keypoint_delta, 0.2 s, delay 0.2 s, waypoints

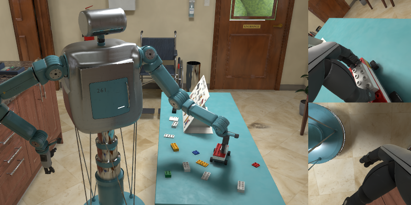R -548 942 1376, 3 55 83, -8 83 -55, 96, tips 15 -12 123, 21 106 124, 4 106 125. L 387 912 1447, 1 100 0, -37 0 -93, 57, tips 14 -11 124, 20 -83 125, 4 -83 124. Base. Camera 1707, 0 40 92, 100 0 0

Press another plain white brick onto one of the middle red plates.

R502498500501500500499500500t500500500i500500500m500500500 L501501500494499496497500505t500502500i500499500m500499500 B499500500
